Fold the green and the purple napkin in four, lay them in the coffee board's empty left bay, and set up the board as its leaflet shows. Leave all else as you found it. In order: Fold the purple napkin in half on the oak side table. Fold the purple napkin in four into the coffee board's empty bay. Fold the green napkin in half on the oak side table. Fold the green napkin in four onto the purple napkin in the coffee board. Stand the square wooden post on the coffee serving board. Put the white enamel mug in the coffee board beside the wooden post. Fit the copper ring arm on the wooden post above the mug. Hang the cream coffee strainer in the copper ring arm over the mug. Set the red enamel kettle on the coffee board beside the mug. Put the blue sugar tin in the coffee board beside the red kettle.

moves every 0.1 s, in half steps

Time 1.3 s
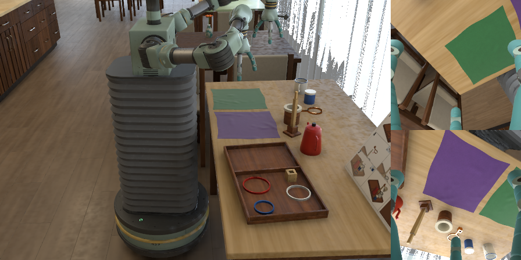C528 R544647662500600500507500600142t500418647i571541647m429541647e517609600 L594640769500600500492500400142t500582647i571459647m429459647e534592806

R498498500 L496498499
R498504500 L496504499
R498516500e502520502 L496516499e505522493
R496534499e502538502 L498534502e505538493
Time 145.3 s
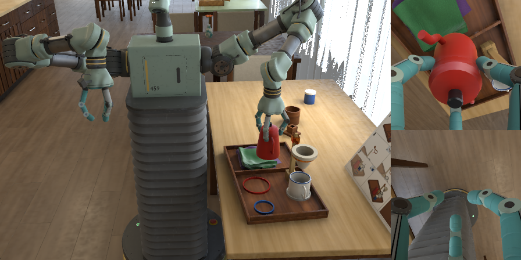C528 R422635532500597475429518568038t500473647i523513646m477513647e355592564 L561674566501600501599499511062t500538646i534480646m466480646e596574611

L435538386498498502500
L446544390498498502500
L464556421
L482564457498498502500
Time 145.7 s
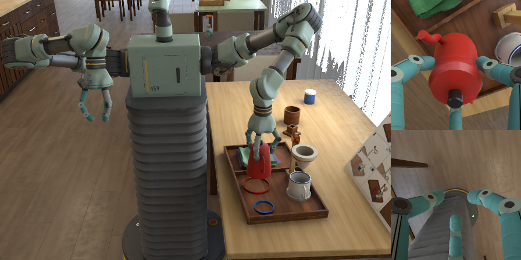C528 R422635531500597475429518568038t500473647i523513646m477513647e355592564 L551682548501600501599499512062t500538646i534480646m466480646e588577586

L496550487i479514492m522514492
hold
hold
L500496502
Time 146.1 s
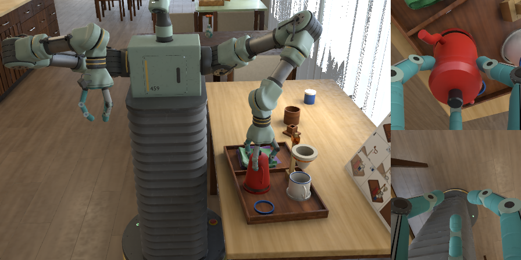C528 R422635532500597475429518568038t500473647i523513646m477513647e355592564 L551689546500600500599500513062t500539646i534481646m466480646e587581581

hold
hold
hold
L498498502
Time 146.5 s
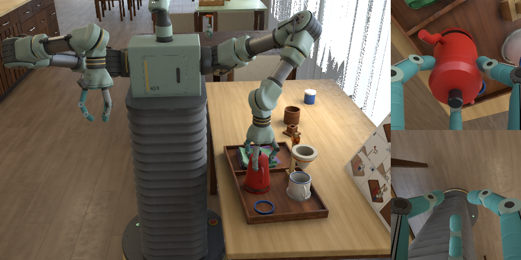C528 R422635532501597475429518568038t500473647i523513646m477513647e355592564 L551689546500600500599500513062t500539646i534481646m466480646e587581581

L497504504
L496508503
L497510504
L498508502
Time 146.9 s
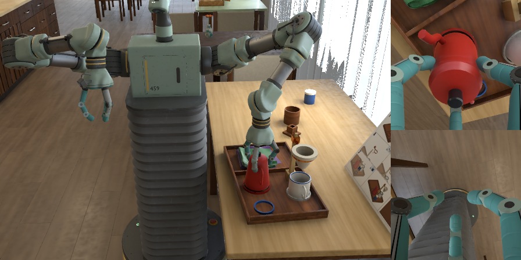C528 R422635532500597475429518568038t500473647i523513646m477513647e355592564 L550691546500600500599500513062t500539646i534481646m466480646e587582580

L498508502
L497510504
L499510504
L500510502
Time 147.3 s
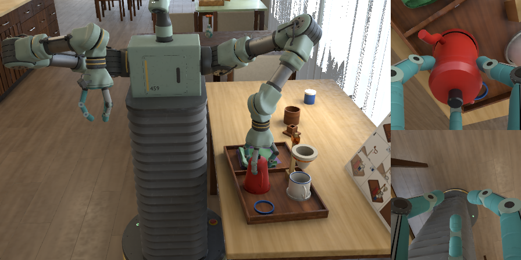C528 R422635532500597475429518568038t500473647i523513646m477513647e355592564 L550693546500600500599500513062t500539646i534481646m466480646e587583579

L500508502
L500496502
Li478512493m521514492
hold
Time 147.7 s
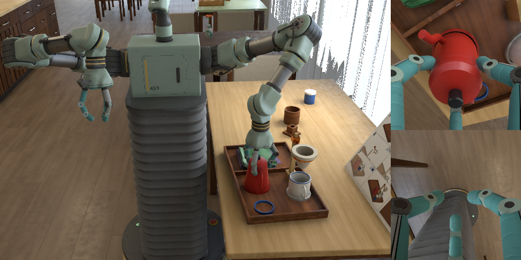C528 R422635532501597475429518568038t500473647i523513646m477513647e355592564 L550694546500600500599500513062t500539646i534481646m466480646e587584579

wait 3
Lt500483495i480512493m520513493
Lt500492499i490506498m510507498
Lt500501500i500500501m500500501
Lt500502500i501499500m499499500
Lt500503500i502499500m498499500
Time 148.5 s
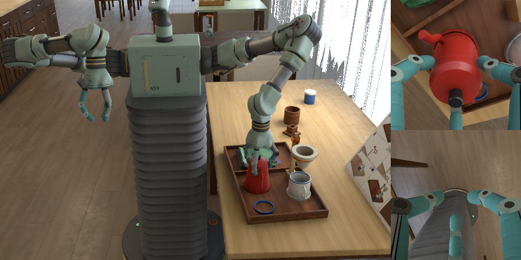C528 R422635532501597475429518568038t500473647i523513646m477513647e355592564 L550693546500600500599500513066t500541647i535480647m464480647e587584579

Lt500503499i503498499m497498499
Lt500508500i508495500m492495500
Lt500508500i507496500m493496500
hold
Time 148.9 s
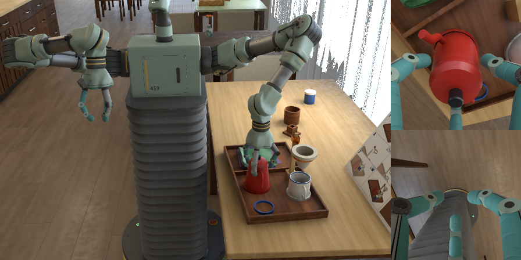C528 R422635532501597475429518568038t500473647i523513646m477513647e355592564 L550693546500600500599500513080t500548646i541476646m458476647e587584579

hold
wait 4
L498496502
L497476504
L499448504
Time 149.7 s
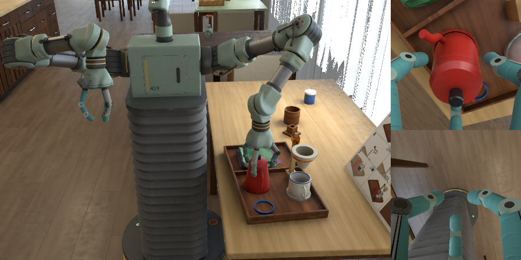C528 R422635532501597475429518568038t500473647i523513646m477513647e355592564 L550693546500600500599500513084t500550646i543475646m457475647e587583579

L500418502500498500500
L500398502502494500500
L501384506502486498500
L506378515502478498500
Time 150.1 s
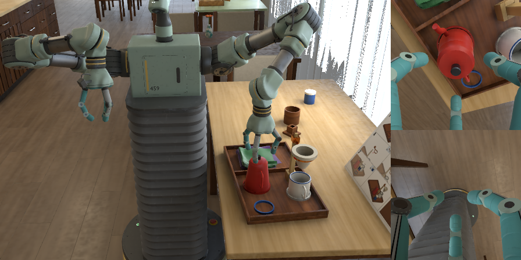C528 R422635532501597475429518568038t500473647i523513646m477513647e355592564 L551677546500600501599500516084t500550646i543475646m457475647e587574588

L523394539504472499500
L545424571504470499500
L564458597504468499500
L574482611504470499500
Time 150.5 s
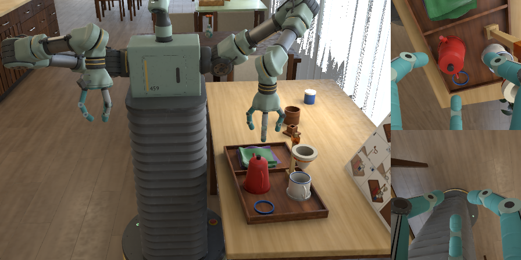C528 R421635532501597475429518568038t500473647i523513646m477513647e355592564 L557662556501600503594499533084t500550646i543475646m457475647e591569606

L575500615504472499500
L575510615504474497500
L574516613504474497500
L574518613504474497500
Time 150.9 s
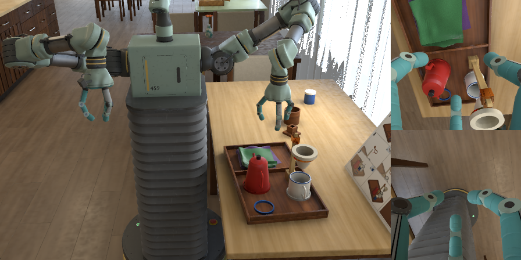C528 R422635532501597475429518568038t500473647i523513646m477513647e355592564 L570663576500600505588498548084t500550646i543475646m457475647e598573629

L573520615504474497500
L573522615503476494500
L573522615503476494500
L573524615503476494500
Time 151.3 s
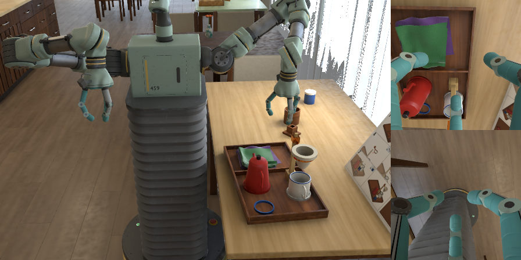C528 R422635532501597475429518568038t500473647i523513646m477513647e355592564 L582667595501600506579496561084t500550646i543475646m457475647e594571651

L573522615504476497500
L574522613504476497500
L574522613504476497500
L571522615503476496500
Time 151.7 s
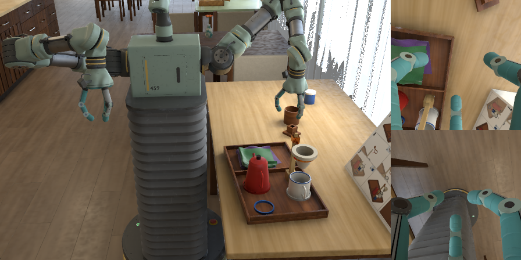C528 R422635532501597475429518568038t500473647i523513646m477513647e355592564 L595672615501600508569493572084t500550646i543475646m457475647e587570665

L569522616503476496500
L565522618505476495500
L563522619505476495500
L558522621505476495500
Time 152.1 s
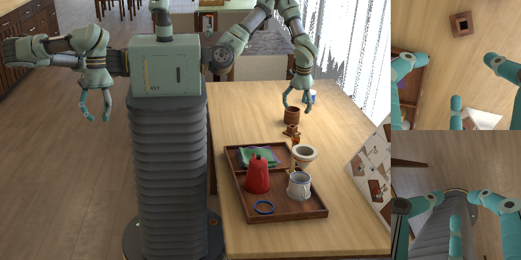C528 R422635532501597475429518568038t500473647i523513646m477513647e355592564 L607676635502599510558491581084t500550646i543475646m457475647e581570675

L554520622503476496500
L552520624503476496500e483502524
L550520624503476496500e491496507
L550520624505476495500e497500504
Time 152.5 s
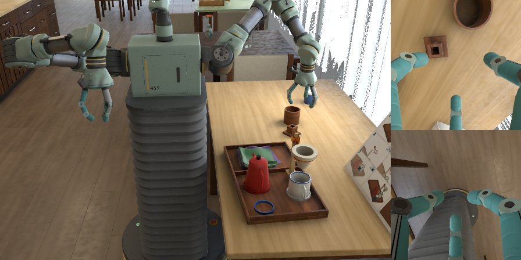C528 R422635532501597475429518568038t500473647i523513646m477513647e355592564 L616680657502599511545489588084t500550646i543475646m457475647e577572681

L550520624505476495500e498516516
L550522624503476496500e504524519
L550522626503476496500e513524508
L550520626503478494500e517530508
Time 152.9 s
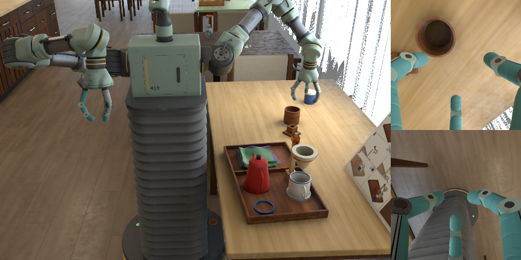C528 R422635532501597475429518568038t500473647i523513646m477513647e355592564 L625685678502599513532487594084t500550646i543475646m457475647e577575684

L552520624503478494500
L550520624503476494500
L550520624503476494500
L548522625503476494500
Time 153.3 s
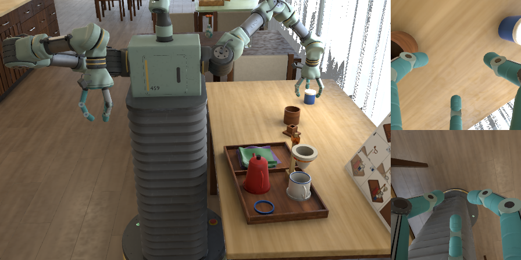C528 R422635532501597475429518568038t500473647i523513646m477513647e355593564 L634689700503599515517485597084t500550646i543475646m457475647e579584689

L550522624503476494500
L550522624503476494500
L549520618505478495500e521602521
L544518609504480497500
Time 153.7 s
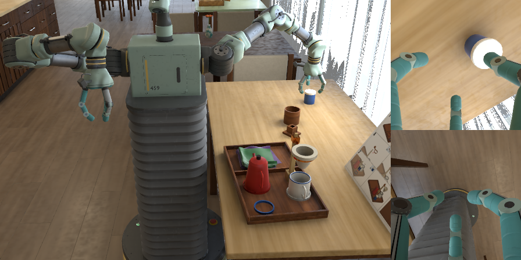C528 R422635532501597475429518568038t500473647i523513646m477513647e355593564 L643693722503599516503483599084t500550646i543475646m457475647e583600693

L538514596503482496500
L523508566503488496500
L512502534
hold
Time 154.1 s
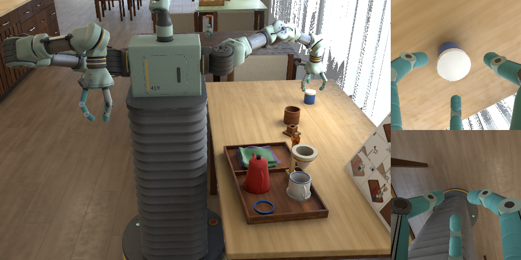C528 R422635532500597475429518568038t500473647i523513646m477513647e355593564 L648696734503598518495482598084t500550646i543475646m457475647e587615693

hold
L498496502
L500500502t500496500i497502500m503502500
L498516502t500495500i496503500m504502500
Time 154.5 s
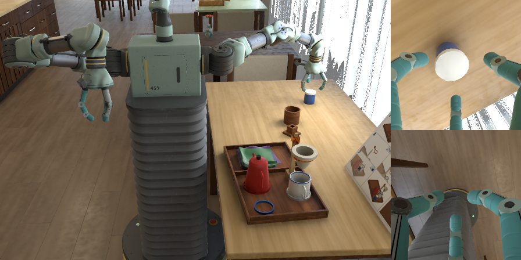C528 R422635532500597475429518568038t500473647i523513646m477513647e355593564 L648695734504598518495482598084t500550646i543475646m457475647e587615693

L498538500500498500500t500495500i496503500m504502500
L496550499t500498500e499544506
L498552500t500493499i490505499m510505499e499552506
L498542502t500498500i497501500m503502500e497546504
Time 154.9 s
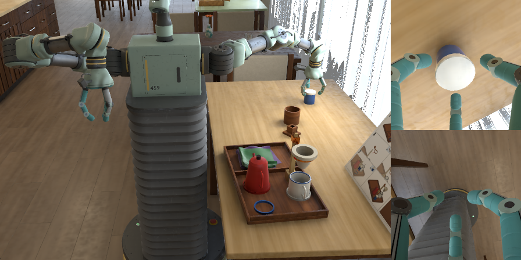C528 R422635532500597475429518568038t500473647i523513646m477513647e355592564 L648703734503598518494482598073t500544646i538478646m462478646e587621694

L498534502t500492499i491505499m509505499e498540502
L498518502t500502501i504498501m497498501e498524502
Lm497498500e498508500
hold
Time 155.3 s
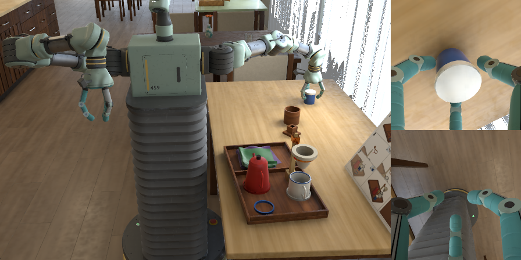C528 R422635532500597475429518568038t500473647i523513646m477513647e355592564 L647708734503598518494482598067t500542647i536480647m464479647e586626694

L498498502t500502500
hold
Lt500496500i497502500m503502501
Lt500495500i495503500m504502501
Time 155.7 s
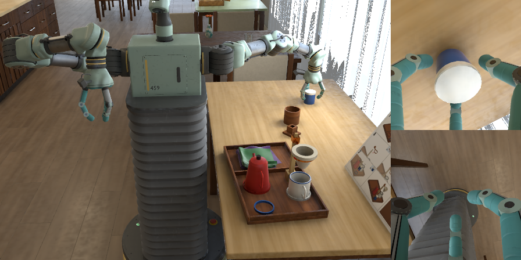C528 R422635532500597475429518568038t500473647i523513646m477513647e355592564 L647708734503598519494482598069t500542647i537479647m463479647e587626694

Lt500495500m504503500
Lt500494500i495503500m505503500
Lt500494500i495503500m505503500
Lt500494500i495503500m505503500
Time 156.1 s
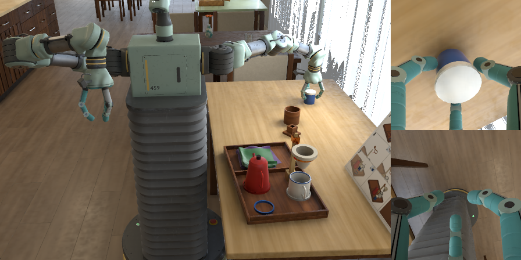C528 R422635532500597475429518568038t500473647i523513646m477513647e355592564 L647708734503598519494482598055t500535647i531482647m469482647e587626694

Lt500494500i495503500m505503500
Lt500499500i495503500m505503500
Lt500495498i494503498m506503498
Lt500490496i488507495m512507495
Lt500485495i482510493m518510493
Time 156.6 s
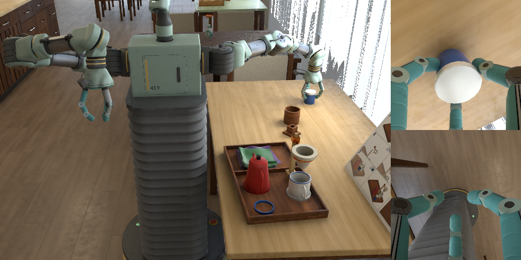C528 R422635532500597475429518568038t500473647i523513646m477513647e355592564 L647708734503598519494482598051t500533646i529484647m471483647e587626694

hold
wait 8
L498494500
L498468488500506500500
L494438469500514500500
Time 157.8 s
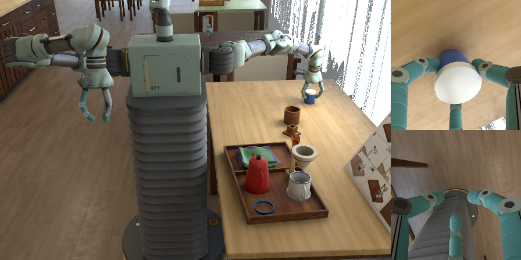C528 R422635532500597475429518568038t500473647i523513646m477513647e355593564 L648707734503598518495482598049t500532646i528484647m471483647e586625694

L489424434500524500500
L483428403500528500500
L482440379498532500500
L483444373498532500500
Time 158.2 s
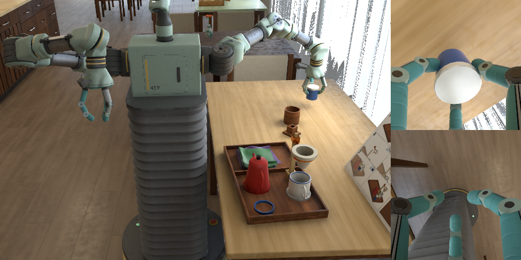C528 R422635532500597475429518568038t500473647i523513646m477513647e355592564 L646695719506598518510481598049t500532646i528484647m471483647e582604696

L481448370498532500500e484416484
L481448372498532500500
L481448372498532500500
L481448374500532502500
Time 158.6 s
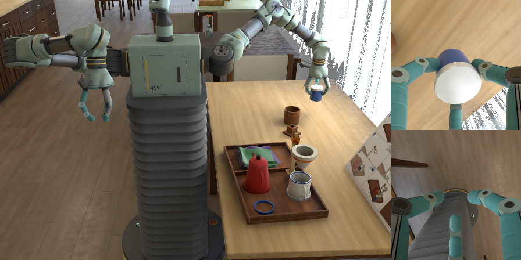C528 R422635532500597475429518568038t500473647i523513646m477513647e355592564 L644686696510598516529481594049t500532646i528484647m471483647e579589692

L481448372500532502500
L481448372500532502500
L481448374498532500500e499452464
L478450376498532500500
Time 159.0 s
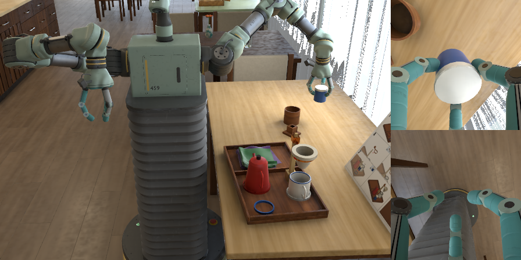C528 R422635532500597475429518568038t500473647i523513646m477513647e355592564 L641678674512598515546481586049t500532646i528484647m471483647e580578684

L472450377498532500500
L466452378498532500500
L458452377498534500500
L454454379498534500500e499464462
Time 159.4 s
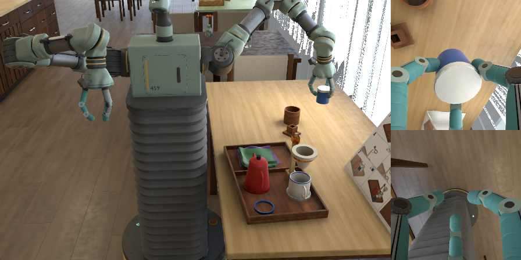C528 R422635532500597475429518568038t500473647i523513646m477513647e355592564 L636670651515598512563481576049t500532646i528484647m471483647e580571677

L447456382500532502500e499468462
L441458385500532502500
L435462386500532500500
L430462388498532500500
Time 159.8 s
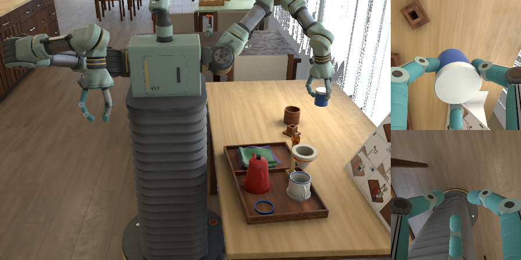C528 R422635532500597475429518568038t500473647i523513646m477513647e355592564 L627663630517598509576481562049t500532646i528484647m471483647e579565669

L426464389498532500500e507484465
L424466391498532502500e523508481
L424466391498532502500e540532487
L426466391498532502500e547538478
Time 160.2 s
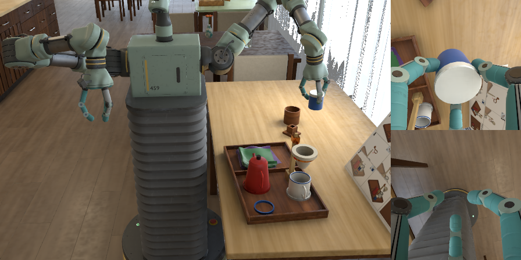C528 R422635532500597475429518568038t500473647i523513646m477513647e355592564 L614657610518598505587482546049t500532646i528484647m471483647e582564665

L426464391498532500500e543524453
L424464391500532500500
L422464391500532500500
L422466391500532502500
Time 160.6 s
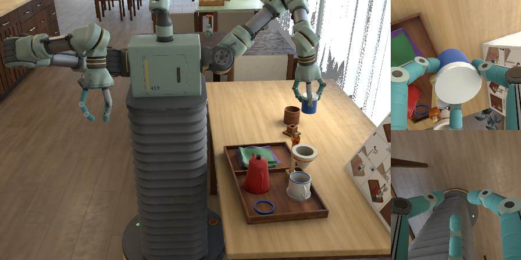C528 R422635532500597475429518568038t500473647i523513646m477513647e355592564 L602651590519598502594481528049t500532646i528484647m471483647e589566654

L424466391498532502500
L424464391498532502500
L424464391498532502500
L424466391498534502500
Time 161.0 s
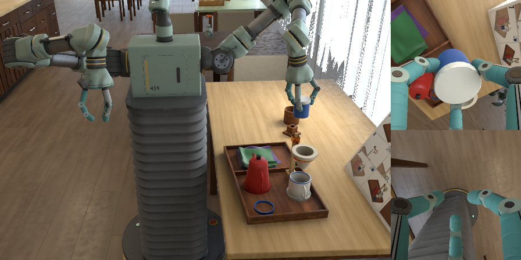C528 R422635532500597475429518568038t500473647i523513646m477513647e355592564 L589646570519598498598482509049t500532646i528484647m471483647e591564637

L424470389498534502500
L422472389498534500500
L422476387498536500500e469486383
L422482387498538500500e471498383
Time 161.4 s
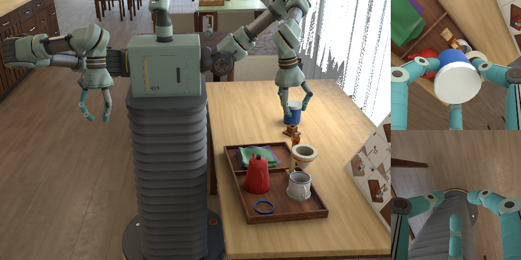C528 R422635532500597475429518568038t500473647i523513646m477513647e355592564 L576641550518598495598482489049t500532646i528484647m471483647e587560617

L422492387498540502500e475514384
L424500389498542502500e475524384
L426518391498544502500e479538382
L429534396498548502500e475542386
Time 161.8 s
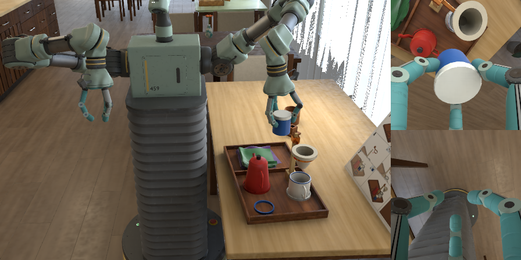C528 R422635532500597475429518568038t500473647i523513646m477513647e355592564 L563642530515598491592482466049t500532646i528484647m471483647e583564597

L438564407498548502500e478550394
L450588425498548500500e491566404
L468612451498546500500e506578422
L483624474498542500500e514580439
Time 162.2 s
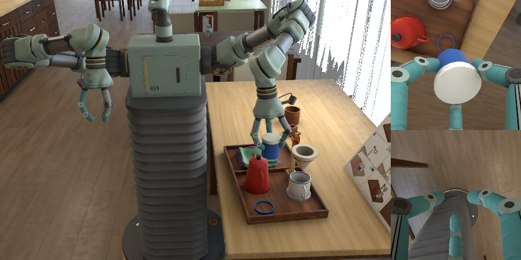C528 R421635532501597475429518568038t500473647i523513646m477513647e355592564 L553656516512598487579482441049t500532646i528484647m471483647e582574581

L495634491498536502500
L500636500498534502500
L499636504498532502500
L499632504498532500500
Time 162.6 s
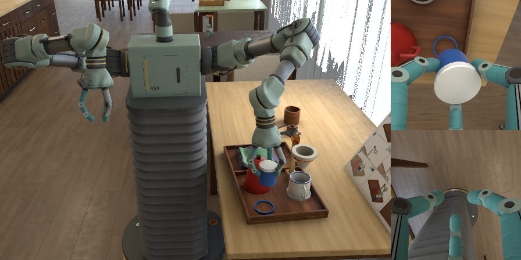C528 R422635532500597475429518568038t500473647i523513646m477513647e355592564 L553680514508598484565483426049t500532646i528484647m471483647e584587573

L499620504500524500500
L499598504500516500500
L499562504
L500528502498504500500
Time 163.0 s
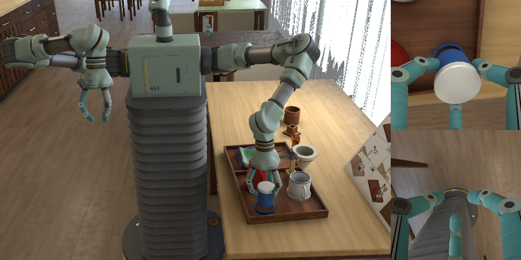C528 R422635532501597475429518568038t500473647i523513646m477513647e355592564 L553699515506598484556483419049t500532646i528484647m471483647e584597568

L500504502
hold
hold
hold
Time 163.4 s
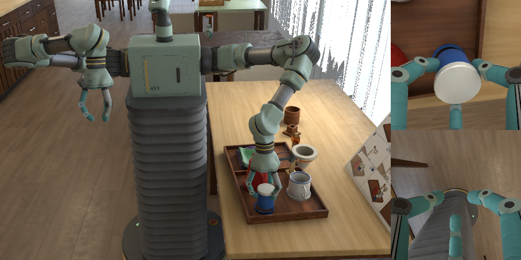C528 R422635532501597475429518568038t500473647i523513646m477513647e355592564 L553700515506598483555482418049t500532646i528484647m471483647e584597567

L499500504
L497504504502500500500
L495508505
L496510503502500502500
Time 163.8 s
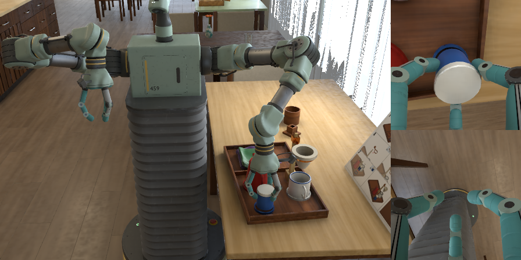C528 R422635532501597475429518568038t500473647i523513646m477513647e355592564 L552701515506598484555483418049t500532646i528484647m471483647e584598567

L497510504
L499510504
L499510504500500500500
L497510504
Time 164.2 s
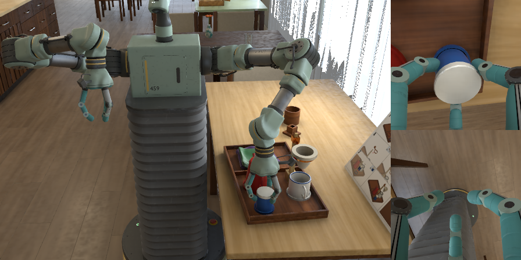C528 R422635532501597475429518568038t500473647i523513646m477513647e355592564 L552704515505599484555484418049t500532646i528484647m471483647e584600566

L498510502t500488496i482510493m516511493
L498510502
L500508502
L500496502
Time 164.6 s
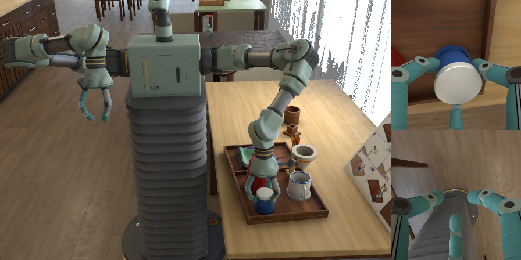C528 R422635532501597475429518568038t500473647i523513646m477513647e355592564 L552705515505599484555484418049t500532646i528484646m471484646e583601566

hold
hold
hold
hold
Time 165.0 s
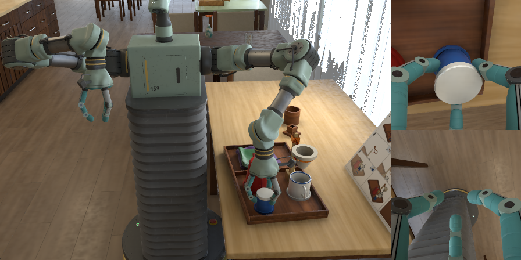C528 R422635531500597475429518568038t500473647i523513646m477513647e355592564 L552705515505599484555484418049t500533646i528484646m471485646e583600566

Lt500487496i483509493m517509494
Lt500493498i491505497m509505497
Lt500501500i499500500m500501500
Lt500502500i501499500m499500500
Lt500503500i502499500m498499500
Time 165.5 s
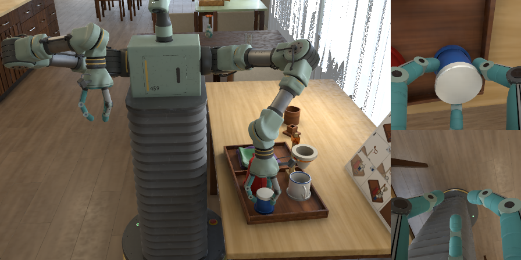C528 R422635532501597475429518568038t500473647i523513646m477513647e355592564 L552705515505599484555484418053t500535646i529483647m469484646e583600566

Lt500503500i503498500m497498500
Lt500508500i508496500m494495500
Lt500508500i508495500m493495500
Lm495496500
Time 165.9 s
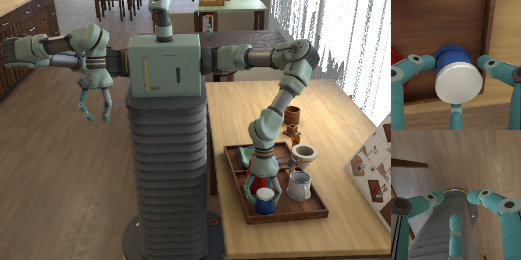C528 R422635532501597475429518568038t500473647i523513646m477513647e355592564 L552705515505599484555484418068t500542646i536479647m464480646e583600566

Li503498500
hold
hold
L500496502
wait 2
L499480504
L499450504
